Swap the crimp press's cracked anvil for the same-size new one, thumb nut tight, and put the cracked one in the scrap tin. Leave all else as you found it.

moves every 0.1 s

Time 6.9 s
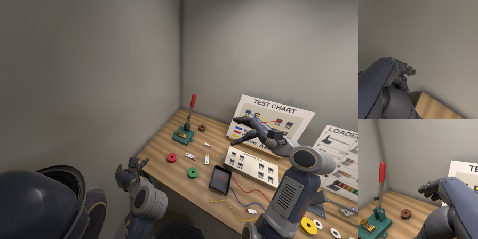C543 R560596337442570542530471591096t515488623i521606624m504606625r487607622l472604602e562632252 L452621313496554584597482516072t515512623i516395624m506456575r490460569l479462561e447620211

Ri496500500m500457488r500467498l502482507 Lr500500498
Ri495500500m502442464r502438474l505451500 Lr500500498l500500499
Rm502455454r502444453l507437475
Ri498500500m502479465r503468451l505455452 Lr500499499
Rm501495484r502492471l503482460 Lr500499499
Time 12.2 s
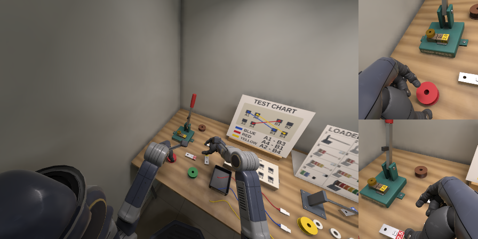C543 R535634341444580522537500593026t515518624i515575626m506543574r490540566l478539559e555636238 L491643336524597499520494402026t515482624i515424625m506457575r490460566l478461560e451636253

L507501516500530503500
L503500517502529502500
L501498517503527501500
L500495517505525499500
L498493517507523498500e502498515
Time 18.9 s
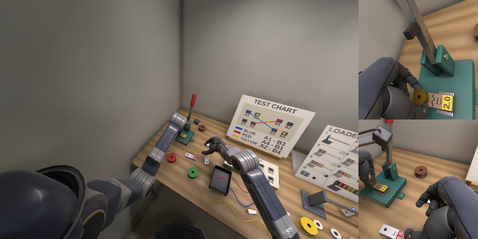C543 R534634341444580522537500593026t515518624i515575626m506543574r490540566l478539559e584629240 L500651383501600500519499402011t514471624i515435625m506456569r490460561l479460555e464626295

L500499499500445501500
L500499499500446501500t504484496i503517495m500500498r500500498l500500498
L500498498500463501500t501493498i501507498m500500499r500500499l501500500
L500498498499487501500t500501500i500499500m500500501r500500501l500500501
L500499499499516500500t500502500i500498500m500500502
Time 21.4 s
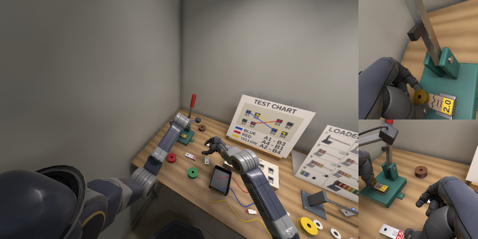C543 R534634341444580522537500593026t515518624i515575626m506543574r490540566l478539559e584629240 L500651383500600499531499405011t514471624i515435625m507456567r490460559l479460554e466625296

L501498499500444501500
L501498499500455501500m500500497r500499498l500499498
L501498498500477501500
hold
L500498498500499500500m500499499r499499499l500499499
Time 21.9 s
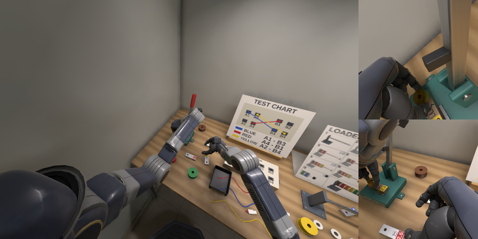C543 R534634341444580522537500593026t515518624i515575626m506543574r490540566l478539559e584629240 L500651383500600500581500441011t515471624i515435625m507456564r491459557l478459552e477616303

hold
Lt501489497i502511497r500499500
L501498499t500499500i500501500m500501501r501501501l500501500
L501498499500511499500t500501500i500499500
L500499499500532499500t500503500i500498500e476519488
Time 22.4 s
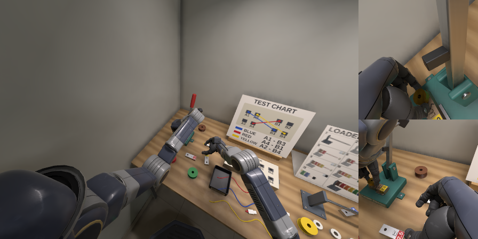C543 R534634341444580522537500593026t515518624i515575626m506543574r490540566l478539559e583629240 L500650383500600500577500436013t515472624i515432625m507456564r491459557l478459551e476617302

L499500499500548500500t500504500i500498500
L499500499500554500500
L499500499500554500500
R500500499 L499499499500553500500t500502500m500500504r499500503l501501503
L496499497501544499500i500499500m500500506r499501503
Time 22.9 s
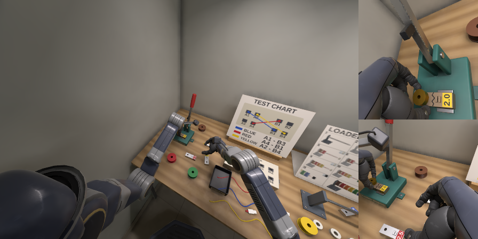C543 R534634341444580523537500593026t515518624i515575626m506543574r490540566l478539559e584629240 L500650383499600499490499401017t515476624i515431625m507457565r491459558l478460552e460627294

L489499492501524499500m500500506l501501506
L485500487r500501505
L487500487m499500504r500500505
L490501486i501507499r500499503l500500502
L496501485i502510499r500500502
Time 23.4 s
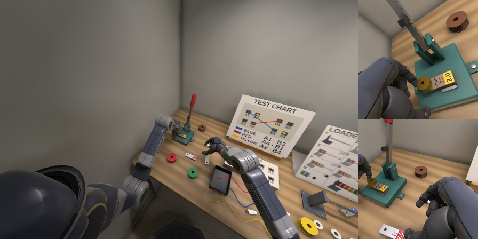C543 R534634341444580522537500593026t515518624i515575626m506543574r490540566l478539559e584629240 L494650378500600501469501405023t515477624i513422626m506457572r490460564l479461558e456630287

L503500486i503512499r500500501
L510500488i503512498
L515500492i502509499
L519500497
L517501504i500498501
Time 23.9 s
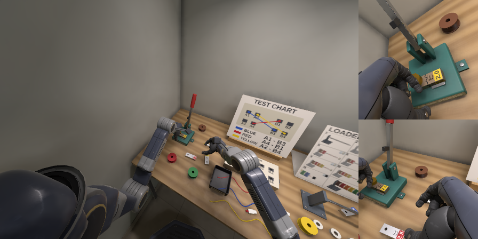C543 R535634341444580523537500593026t515518624i515575626m506543574r490540566l478539559e584629241 L499650374500600500469500405014t515477624i516438623m506457573r490460565l479461558e457631287

L513501508i500494501
L507500510i500492502
L501500511i499492501
L496499510i499492501
L491499507i498494501
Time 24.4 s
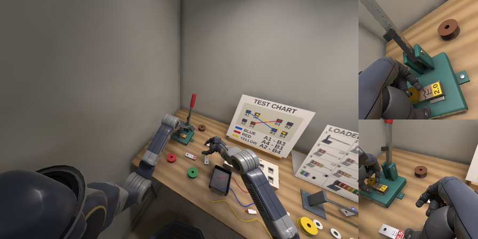C543 R534634341444580522537500593026t515518624i515575626m506543574r490540566l478539559e584629240 L502650379500600500469500405018t515477624i516430625m506457573r490460565l479461558e458628291

L486499504
L485500500i498500500
L486500495i499504499
L487500491i500506499
L491499488i500509499
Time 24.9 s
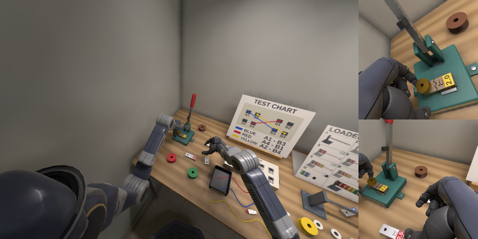C543 R534634341444580522537500593026t515518624i515575626m506543574r490540566l478539559e584629240 L495650379500600500469500405023t515477624i514421626m506457573r490460565l479461558e456629289

L497500486i501510499
L503500486i502512499
L510500487i502512499
L516500491i502510499
L520500497i501505499
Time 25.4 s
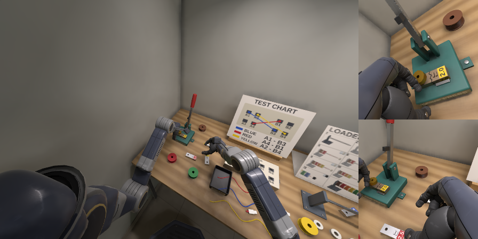C543 R535634341444580523537500593026t515518624i515575626m506543574r490540566l478539559e584629241 L497650374500600500470500405015t515477624i515436624m506457573r490460565l479461558e457631286

L518500503i501498500
L514500508i500494501
L509501510i499491502
L503500511i498489502
L496500510i498488502
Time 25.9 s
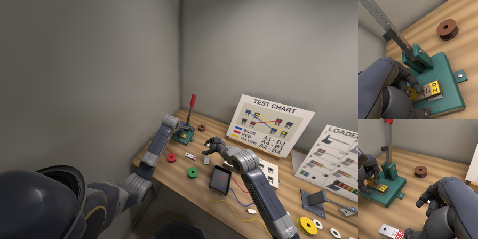C543 R534634341444580523537500593026t515518624i515575626m506543574r490540566l478539559e584629241 L503650378500600500469500405016t515477624i516436624m506457573r490460565l479461558e458628291

L490499508i498489502
L486499505
L484499501i498497501
L485500495i499501500
L488500491i500504499
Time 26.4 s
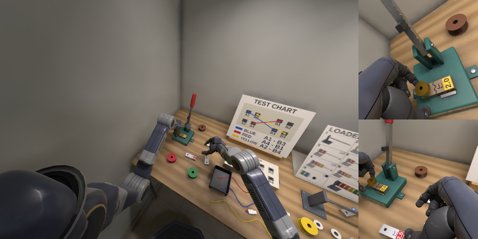C543 R534634341444580522537500593026t515518624i515575626m506543574r490540566l478539559e584629240 L496650380500600500469500405023t515477624i514421626m506457573r490460565l479461558e457629290

L493499488i501507499
L498499487i501508499
L503499487i502511499
L510499488i502512499
L515499492i502511499
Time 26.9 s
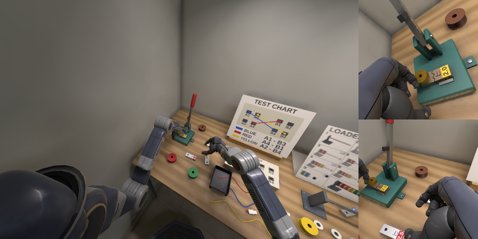C543 R535634341444580522537500593026t515518624i515575626m506543574r490540566l478539559e584629240 L495650375500600500471500404020t515477624i514427625m506457573r490460565l479461558e456631286

L521500496i502508499
L520500503
L515500508i500496501
L510500511i499492502
L503500512i499490502
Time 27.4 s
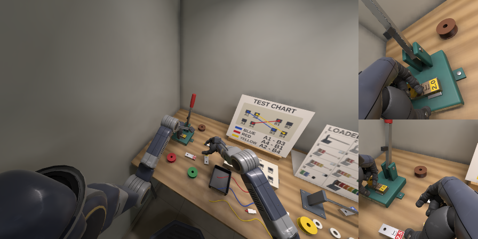C543 R534634341444580522537500593026t515518624i515575626m506543574r490540566l478539559e584629241 L502650377500600500469500405015t515477624i516437624m506457573r490460565l479461558e458629290

L496499510i499491501
L491498508i499492501
L486499505i498493501
L483499501
L484500496i498502500
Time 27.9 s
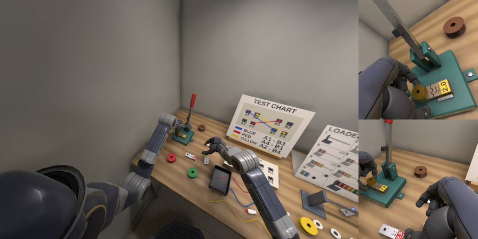C543 R534634341444580522537500593026t515518624i515575626m506543574r490540566l478539559e583629240 L498650380500600500469500405023t515477624i515422626m506457573r490460565l479461558e457628291

L487500492i499506499
L492499488i500509499
L498499486i501509499
L504499487i502510499
L510499489i502510499
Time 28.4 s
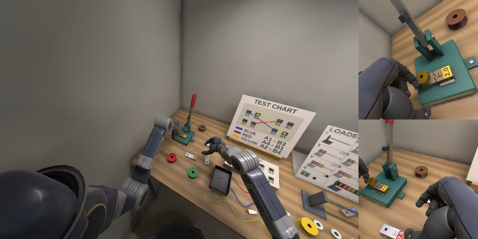C543 R535634341444580522537500593026t515518624i515575626m506543574r490540566l478539559e584629240 L494650375500600500470500404021t515477624i514426625m506457573r490460565l479461558e456631286

L515500492i502508499
L519500498i501504500e501497506
L518500504i500499501
L513500509i500494501
L509500511i499491502
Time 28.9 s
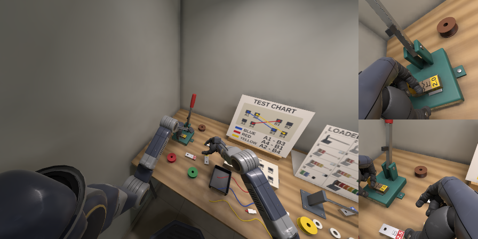C543 R534634341444580523537500593026t515518624i515575626m506543574r490540566l478539559e584629241 L501650376500600500469500405014t515477624i516440624m506457573r490460565l479461558e457629289

L503500512i499489502
L497500513i498488502
L492499515i498490501
L491499514500508500500i498492501
L496499507500529500500i499498500
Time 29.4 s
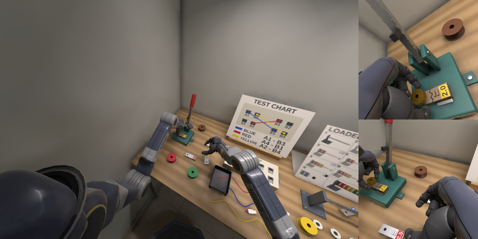C543 R534634341444580522537500593026t515518624i515575626m506543574r490540566l478539559e584629240 L500650382500600499464499407021t515477624i515426626m506457573r490460565l479461558e457627294

L499499501500545500500t500495500i500506500m500500501r500500501l500500501
L500498499501552499500i500508499
L500498499501548499500
L500498500500527499500t500499500i501507499
L500498500500508499500t500497499r500500499
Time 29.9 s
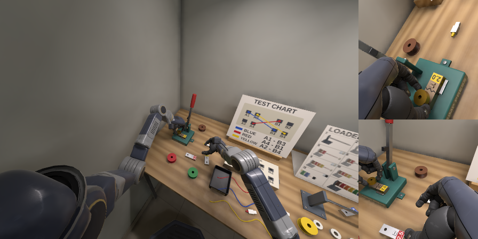C543 R535634341444580523537500593026t515518624i515575626m506543574r490540566l478539559e584629240 L500650383500600500409500458014t516474624i515433625m506457574r490460566l478461559e452619305

Lt500491498i501509498m500500498r500500497l501500498
Lt501484496i502514496m500500497
Lm500500497r500500497l501500497
Lt500483495i502515495m500500497r500500497
Lm500500497r500500497l500500498
Lm500500497r500500497l500500498
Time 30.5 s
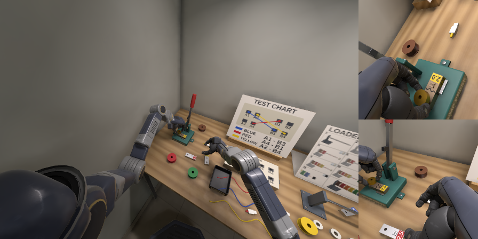C543 R534634341444580522537500593026t515518624i515575626m506543574r490540566l478539559e584629240 L500650383500600500409500459011t516472624i515435625m506457569r490460561l479461556e452619305

Li502515496m500500497r500500497l500500498
L501498499
Lm500500497r500499497l500499498
Lt501483495m500500497l500499498
hold
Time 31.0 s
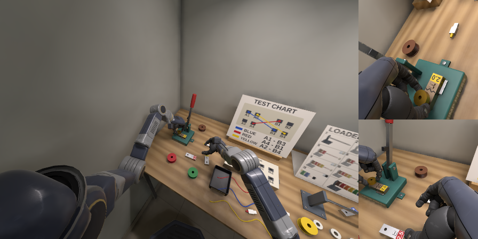C543 R535634341444580522537500593026t515518624i515575626m506543574r490540566l478539559e584629240 L500650383500600500409500459011t516473624i515435625m506457565r490459558l479460553e452619305

Lt501481495i503516495m500499498r499499499l500499498
hold
L500498499500499500500r500498499l500499499
L500499499500484500500
L500499499500462501500
L500499498500450501500t502483495i502515495m500499499
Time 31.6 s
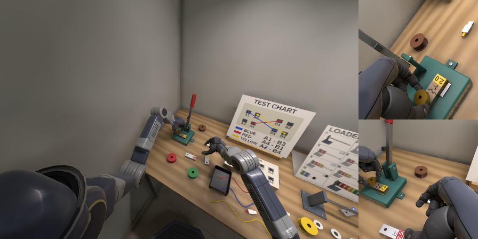C543 R535634341444580522537500593026t515518624i515575626m506543574r490540566l478539559e584629240 L500650383500600499424499435012t514472624i516435625m506456563r490457556l478458551e454623300

L500499498501447500500t504482494i502516494r499499500
L500499499501446500500
L500499499500445500500
L500498499500445500500
L501498499500445501500
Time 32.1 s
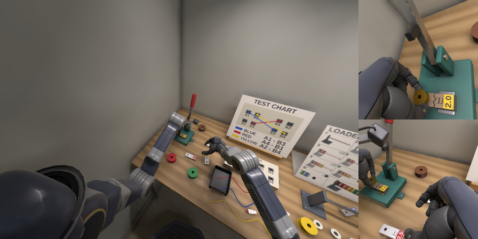C543 R534634341444580522537500593026t515518624i515575626m506543574r490540566l478539559e584629240 L500650383501600499515499401012t514471624i516435625m506455562r490457556l478458551e463626295

L501498499500444501500
L500498499500444501500t505484495i502516495
L500498498500459501500t502492498i500508498
L500498498500482501500t500501500i500499500
L500498498500508501500t499502500i500499500
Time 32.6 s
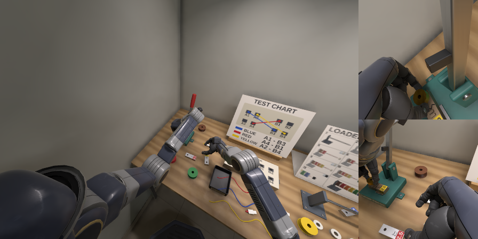C543 R534634341444580522538500593026t515518624i515575626m506543574r490540566l478539559e583629240 L500650383501600500580500441012t514471624i515433625m506455562r490457556l478458551e477616303

L499499499500531501500t500504500i501498500
L499500498500544500500e469522484
L499500498500547500500i500499500
L499500499500547500500t500501500
L499500500500547500500t501500501i499500500m500501503r500501502l500501502
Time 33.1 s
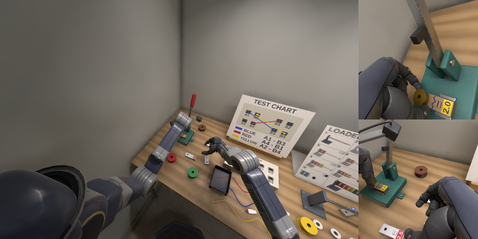C543 R534634341444580523537500593026t515518624i515575626m506543574r490540566l478539559e584629240 L501649383500600500517500402017t514475624i516431625m506455562r490457556l478458551e463625295

L499500499500548500500t501496501i499504500m500502512r500503510l501503509
L499500499500548500500
L499499500500535499500t500496500i500505500
L499499500t500495499i500504499l500500501
L499500499500490499500t500488496i501509497m500499498r500500498l500499498
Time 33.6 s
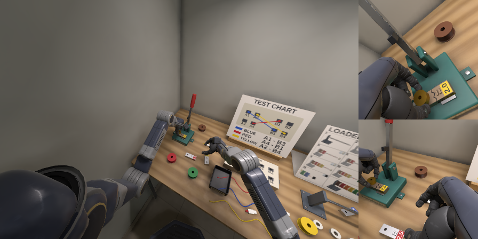C543 R535634341444580523537500593026t515518624i515575626m506543574r490540566l478539559e584629240 L500649383500600500452500412013t515473625i515434626m506457574r490460566l479461560e456626295

L500500499500469500500t501481494i502515495m500500497r500500497l501500497
L500499499500457500500t502481494i503516495m500500497l501499497
L500499499500453500500i503517495m500500497r500500497l501499497
L500499500500452500500m500500497r500500497
L500499500500451501500m500500497l500500498
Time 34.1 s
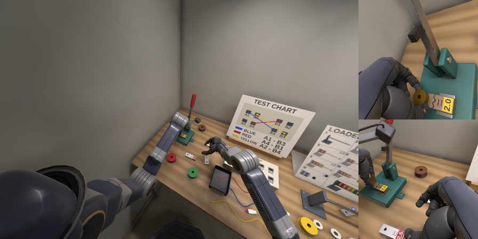C543 R534634341444580522537500593026t515518624i515575626m506543574r490540566l478539559e584629240 L500650383501600500525500403011t514471624i516435625m506456569r490460562l479460555e465625295

L499499499500451501500m500500497r500499497l500500498
L499499499500452501500i501516495r500500498
L500498499500465501500t501492498i500508498m500500499r500500499
L500498498500485500500t500501500i501500500m500500502r500500502l500500501
L499499498500509500500t500502500i501499500m500500502
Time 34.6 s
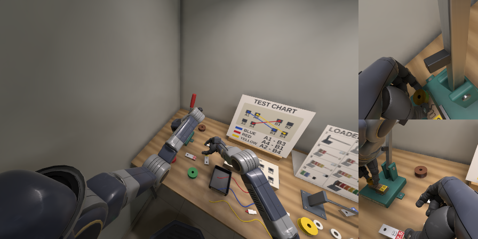C543 R534634341444580522537500593026t515518624i515575626m506543574r490540566l478539559e583629240 L500649383500600501581500441012t514472624i516433625m507456567r490460560l479460554e477616303

L499499498499532500500t500503500i501498500r500500501e477517489
L499499499499544500500t500503500i500498500
L500500499500547500500
L500500499501547500500t500502500
L499500499500548499500t501499500i499500500m500500506r500500504l501501504
